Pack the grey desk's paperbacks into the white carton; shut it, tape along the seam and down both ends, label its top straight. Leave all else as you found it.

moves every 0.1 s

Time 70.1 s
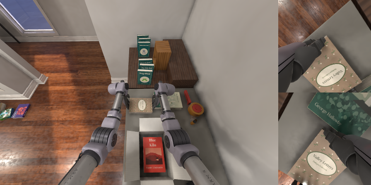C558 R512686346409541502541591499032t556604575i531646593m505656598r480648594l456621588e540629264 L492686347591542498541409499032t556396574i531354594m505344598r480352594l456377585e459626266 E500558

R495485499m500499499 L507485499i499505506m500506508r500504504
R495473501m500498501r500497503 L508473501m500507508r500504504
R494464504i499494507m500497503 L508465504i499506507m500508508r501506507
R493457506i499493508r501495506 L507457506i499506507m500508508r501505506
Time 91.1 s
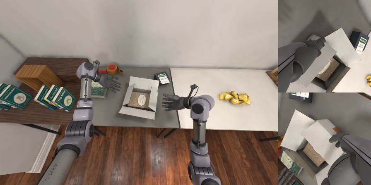C558 R533640324404509525516595528096t516463608i529632604m505633605r481633602l455625582e567650231 L468640355598509481503405467029t556396574i530357597m505346602r480356598l456377585e434620273 E500558

Rt499499498
R500499500501499499500 L500499500499499500500
R499496501505496497500 L500495500498498499500
R498493501508492495500 L500492499497496497500
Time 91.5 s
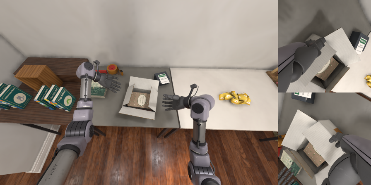C558 R532639324403510523517594531096t516462607i529632604m505633605r481633602l455625582e567650232 L468639355598508482503405469029t556396574i530357597m505346602r480356598l456377585e434620273 E500558

R498492502510489494500 L500489499496495496500
R498491501511488493500 L500488498495495496500
R498491501512488492500 L500487497495495496500
R497491501512488493500 L500488496495495495500
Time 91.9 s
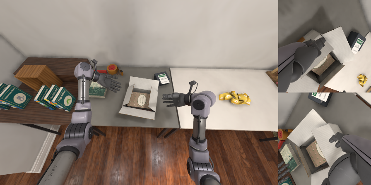C558 R531636324402519507520584550096t516462607i529632604m505633605r481633602l455625582e566649236 L468633354600501490499403476029t556396574i530357597m505346602r480356598l456377585e432622271 E500558

R498491501512488493500 L500488495495495495500
R499491500512488493500 L501488496495496496500
R499491500512488492500 L501488495494496496500
R499492500512488492500 L501487494494497496500
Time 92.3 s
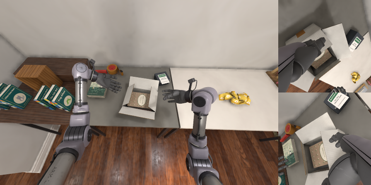C558 R531633324405529495519573566096t516462607i529632604m505633605r481633602l455625582e565647240 L469628353600495497495402484029t556396574i530357597m505346602r480356598l456377585e430625269 E500558

R499492501512488493500 L500487492494497496500
R499491501512487493500 L501488492495497496500
R500492500511487493500 L501489492495497496500
R500492500512488492500 L502489491494497496500
